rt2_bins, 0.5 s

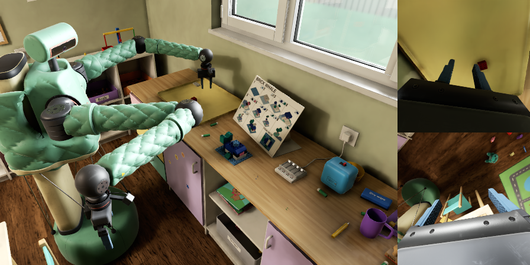R 259 -763 959, 0 0 -100, 0 -100 0, 110. L 856 300 848, 0 0 -100, -98 20 0, 43. Camera 420 -1374 1712, 18 79 -58, 97 -24 -3

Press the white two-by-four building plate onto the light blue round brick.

0 128 128 128 128 128 128 0 128 225 119 129 129 172 155
